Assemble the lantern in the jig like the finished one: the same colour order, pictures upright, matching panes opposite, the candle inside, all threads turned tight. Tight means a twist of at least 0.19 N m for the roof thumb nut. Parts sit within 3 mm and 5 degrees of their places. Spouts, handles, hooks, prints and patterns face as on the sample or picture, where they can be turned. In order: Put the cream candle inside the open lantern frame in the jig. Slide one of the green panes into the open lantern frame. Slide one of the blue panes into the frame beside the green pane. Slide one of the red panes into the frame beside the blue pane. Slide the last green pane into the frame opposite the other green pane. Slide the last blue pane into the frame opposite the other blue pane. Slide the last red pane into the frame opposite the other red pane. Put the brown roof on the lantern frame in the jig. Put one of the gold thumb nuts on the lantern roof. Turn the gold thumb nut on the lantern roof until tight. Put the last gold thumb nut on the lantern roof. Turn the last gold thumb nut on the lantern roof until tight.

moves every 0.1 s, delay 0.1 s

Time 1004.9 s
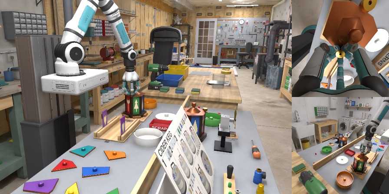C515 R478594627503599511557507418019t500483647i516495647m511513646r489514644l483493646e437447578

R500499497502551505500
R500499497502551505500t501511494i483506489m486489490r508489493l511507494
R499499498502551506500t501509495i487504493m490492493r507492495l509506496
R499499498502551506500t500503498i496501498m497497498r503497498l503502498
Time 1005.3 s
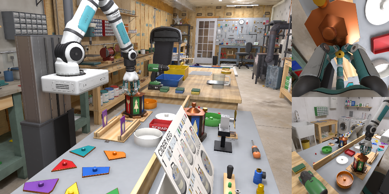C515 R479595626503599511483512402019t500483647i516496646m510513646r488514645l482492646e438447578

R499499498502548505500t500499500i501500500m501500500r501500500l500500499
R499499499502530503500i501500500m501501500r500501500l500500499
Ri501500500
Rt500500499i501500500m500502500r499501500l500500499
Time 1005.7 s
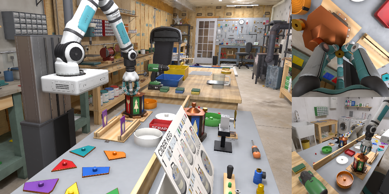C515 R478594626503599512441512420022t500481647i517495646m512514646r488516645l480492646e438447578

Rt500497500i503499500m501503500r498502500l498499500
Rt500493499i506498500m503506500r496505500l494499500
Rr496506500
Rt500497499i504498500r498504501l496500500
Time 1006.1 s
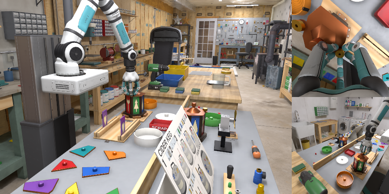C515 R479595626503599512441512420030t500476647i521494646m513517646r485518645l477491646e438447578

R499498499m501502501l499501501
R499496499499493499500t500501500r501500501l501501500
R499493499499484498500r501499501
R499494500499469496500l501501500
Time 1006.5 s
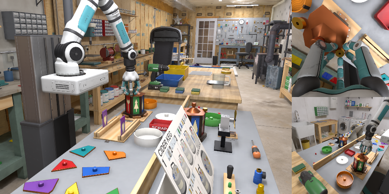C515 R478594626503599511448511416035t500475646i523492646m515520647r484521646l475492646e437447578

R499498499499456495500r501499500
R500500499498450494500
R500499499498449494500
R499499499498449494500
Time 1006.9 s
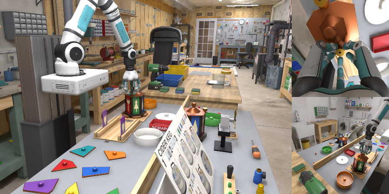C515 R478593626504599511511511401034t500475646i524492646m515520647r485521647l476492646e436446577

R499499499498449494500
R499499499498448494500
R500499499499448494500
R500499499499449494500
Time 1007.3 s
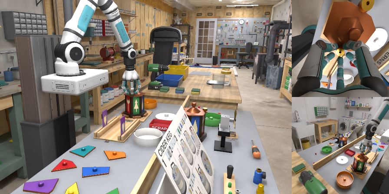C515 R478593626504599511578504438034t500475646i524492646m515520647r485521646l476492646e436446577

R500499499498449494500
R499500499498449494500
R499500499498449494500
R499499499498448494500
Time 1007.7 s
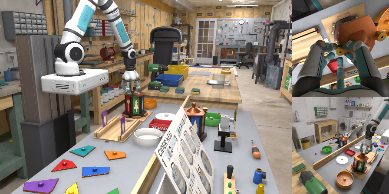C515 R478593626504599512599495511034t500475646i523492646m515520647r485521646l476492646e436446577

R499499500498448494500
R500499499498449494500
R500499499498449494500
R499499499498449494500
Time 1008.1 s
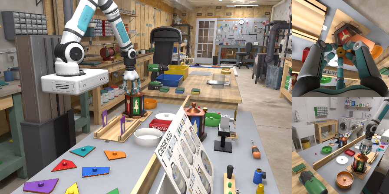C515 R478593626503599511562489578034t500475646i523492646m514520647r485521646l476492646e436446577

R499499499498449494500
R499499499498448494500
R500499499498448494500
R500500499498449494500
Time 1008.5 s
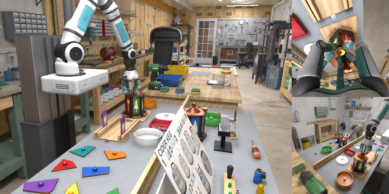C515 R478593626503599511488489599034t500475646i523492646m514520647r485521646l476492646e436446577

R499500499498449494500
R499499500499449494500
R499499499499449494500
R499499499498449494500
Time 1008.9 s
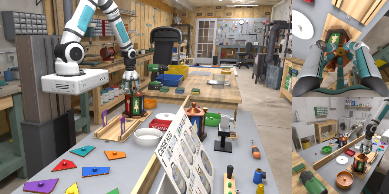C515 R478593626503599512422495562034t500475646i523492646m514520647r485520646l476492646e436446577

R499499499498448494500
R500499499498448494500
R500500499498451494500t500501500i499500500m499498500r501499500l501500500
R499503499499463495500t500504500i496501500m497496500r503497500l504501500
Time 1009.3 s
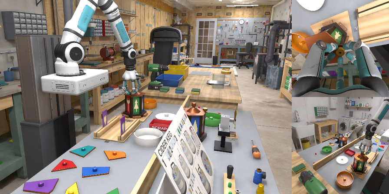C515 R478593626503599511401505489034t500475646i523492646m514520647r485520646l476492646e436446577

R499505499500477497500
R499504499500490499500t500504500i496501500m497496500r503496500l505501500
Rt500504500i496502500m497496500r502496500l505501500
R500499499500500500500t500504500i496502500m497496500r502496500l505502500
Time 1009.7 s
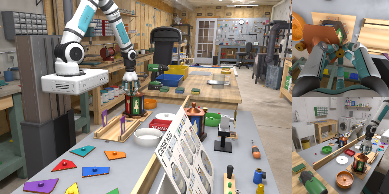C515 R478595626503599512408508460025t500480646i520493646m512516647r488517647l480493647e437447578

Rt500504500i496502500m497495500r499500500l500501500
R500499499500503500500t500501500i498500500m498498499r501498499l502501499
R500500499501522502500t500505497i493502496m495492495r506492495l509503495
R499500500502541505500t500508495i489504493m492489491r509487492l515504492
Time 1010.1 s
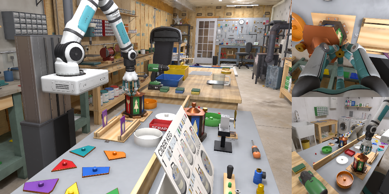C515 R478594626504599511406507466022t500481647i518494647m511515648r488517647l480494647e437447578

R499499500502549506500t500508495i489504493m491489492
R500499499502551506500t500509495i487506492m489488491r509487491l516503491
R500499499502552506500t500510494i485506491m488487490r510485490l518503490
R500498499502552506500t500510495
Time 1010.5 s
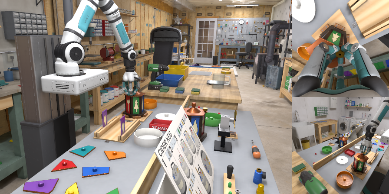C515 R478595626503599512412497547020t500483645i516494646m511514647r489516646l482495646e437447578

R500498499502551506500t500509495
R500498499502551506500i486506492
R500498499502551506500
R500498499502551506500
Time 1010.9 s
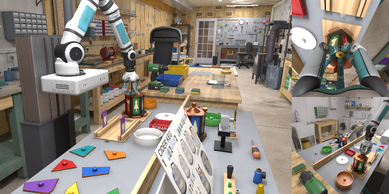C515 R478595626503599511462491592019t500484645i516494646m511514647r489516647l483496646e437447578

R500498499502552506500t500508496i486507491m487486489l517501491
R500498499502552506500
R500498499503551506500
R501499499503551506500
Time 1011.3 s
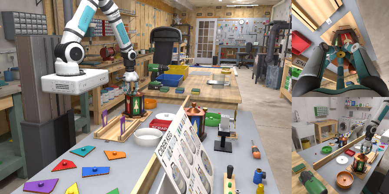C515 R478595626503599511538489592020t500484645i517495646m511514647r489516646l483496645e437447578

R501499499503551506500i485507491m486486488l516500492
R500498499502551506500
R500498499502552506500m485486488l515500493
R500499499503552505500
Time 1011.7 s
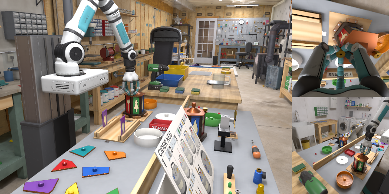C515 R478595626503599511596494529019t500483645i518494647m511514647r490515646l484495645e438447578

R500499499503551505500
R500499499503551506500
R500499499503551506500i484508490r509487492l514501494
R500499499502551506500
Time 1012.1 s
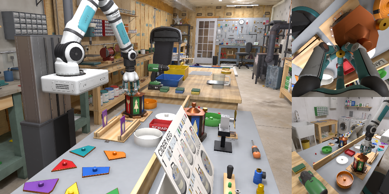C515 R478595626503599511593501462019t500482646i518494647m511513647r490514646l484494645e438447578

R500499499502551506500
R500499499503552505500
R499499499503552505500
R499499499502551505500
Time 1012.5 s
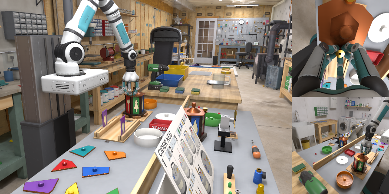C515 R478595626503599511539509408019t500482646i517495646m510513646r489514646l483493646e438447578

R499499499502551506500i485507491m488489491r509490493l514502493
R499499499502551506500t500505498i493503496m495495496r505495497l507501497
R500499499502551505500t500500499i501500500m501500500r501500500l500501500
R500499500502538503500t500499500m501501500r500501500l500500499
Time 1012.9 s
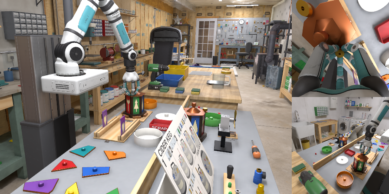C515 R478595626503599511463511408020t500481647i517494646m510513646r488514646l482493647e438447578

R500499500501517501500i501500500l500500499
Rt500499500i501500500m500501500r499500499l500499499
Rt500498500i502500500m500501500r499500500l499498500
R499500499t500495500i505499500m503505500r497503500l496498500
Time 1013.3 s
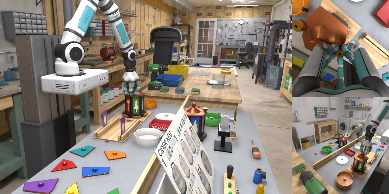C515 R478595626504599511441511420024t500480646i519494647m512515647r488516646l480494646e437447578

Rt500496500m504507499r497504500l496498500
Rm503505500r497504500l497499500
Rt500499500i502499500r499502500
R499497499500496500500l499501500
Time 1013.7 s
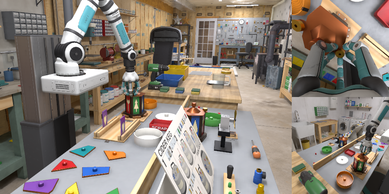C515 R478595626504599511441511420034t500476646i523493647m515520646r485520646l477492646e437447578

R499493499500489499500
R500493499500475497500m500499500
R500497499499460495500
R499499499498452494500
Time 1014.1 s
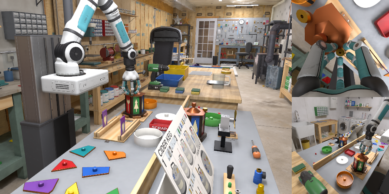C515 R478593626504599512466513407034t500475646i524492647m515521647r485520646l476493646e437446577

R499499499498449494500
R499499499498448494500
R500499499498449494500
R500500499498449494500
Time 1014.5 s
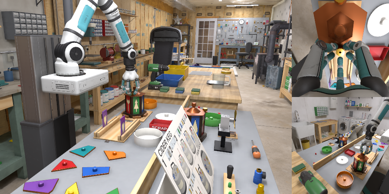C515 R478593626504599512542509409034t500475646i524492647m515520647r485520646l476493646e436446577

R499500499498449494500
R499499499498448494500
R499499499498448494500
R500499500498449494500
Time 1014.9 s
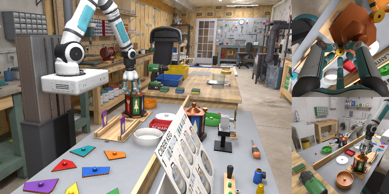C515 R478593626504599511594501465034t500475646i524493646m515520647r485520646l476493646e436446577

R500499500498449494500
R499499499498449494500
R499499499498449494500
R499499499498448494500
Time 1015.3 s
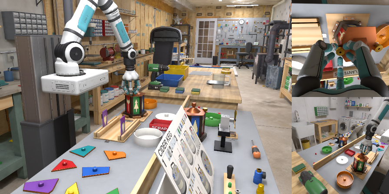C515 R478593626504599511591492541034t500475646i524492646m515520647r485520646l476493646e436446577

R500500499498448494500
R500500499498449494500
R499499499498449494500
R499499499498449494500
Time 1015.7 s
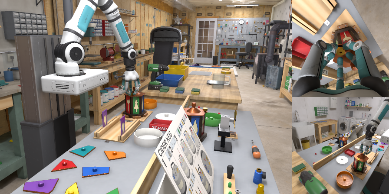C515 R478593626504599511526488596034t500475646i524492646m515520647r485520646l476493646e436446577

R499499499498449494500
R500499499498449494500
R500499499498448494500
R499499500498448494500
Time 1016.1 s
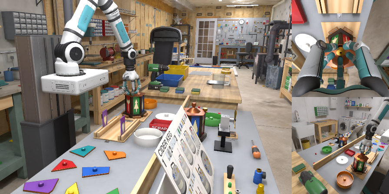C515 R478593626504599511459491591033t500475646i524492646m515520647r485519646l476493646e436446577

R499500499498449494500
R499500499498449494500
R499499499498449494500
R499499499498449494500
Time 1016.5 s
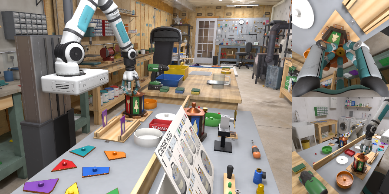C515 R478593626504599511406499535033t500475646i524492646m515520647r485520646l476493646e437447577

R500499499499449494500
R500501499499457495500t500504500i497501500m497497500r502498500l503501500
R499505499499471496500t500505500i495501500m497496500r503497500l504501500
R499505499499485498500m497496500
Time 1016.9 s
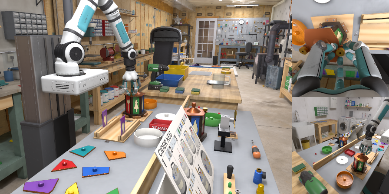C515 R478594626504599512407508465029t500478647i522493647m513518647r486519646l478493646e437447578

Rt500505500i495501500m497496500r503497500l505501500
Rt500505500i495502500m497496500r502497500l504501500
Rt500500499i495502500m497496500r502497500l504501500
Rt500499499i495502500m500500499r499500500l500500499
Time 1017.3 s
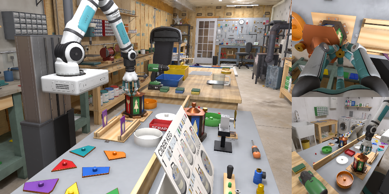C515 R478595626504599511408508461023t500481647i517494647m511515648r488517647l481494647e437447578

R499500499501513502500t500504498i496501498m497495497r502497498l504501498
R499500500502534504500t500510496i491503494m493491494r506492495l511504494
R499500500502547505500t500513495i486506490m490486491r509487492l516505492
R499499500502551506500t500510496i488505492m491488493r507488493l514503493
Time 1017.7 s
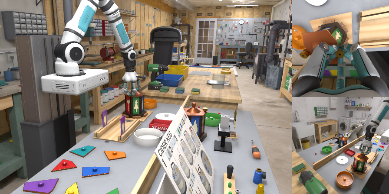C515 R478595626504599512400504493021t500483646i516494647m511514647r489516646l482495646e438447578

R499499500502552506500t500511495i486506492m489487491r508486492l516503492
R500499500502551506500t500512494i485507491m488486490r509485491l517504491
R500499500502551506500m488485489
R500499500502552506500r508484490l517503491
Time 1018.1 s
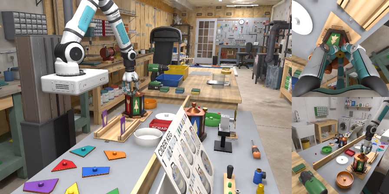C515 R478595626504599511431494572020t500484646i515494646m511514647r490517646l482496646e438447578

R500499500502551506500
R500499500503551506500
R500499500503552506500
R501499500503552506500i486508491r508483490l517502491
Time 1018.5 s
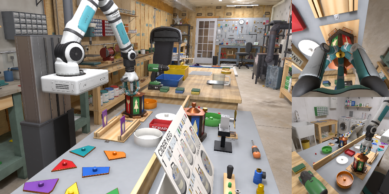C515 R478595626504599511492489599020t500484646i515494646m511514647r490517646l483496646e437447578

R501499500502551506500
R501499500503551506500
R501499500503551506500m487484488l515501492
R501499499503551506500
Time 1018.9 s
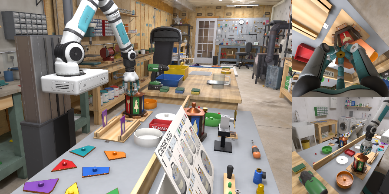C515 R478595626503599511572490569020t500484646i516494646m511514647r490517646l483496645e438447579

R501499499503552506500
R501499499503552505500
R501499499503551505500i485509491m486484488r506483491
R501499499503551506500
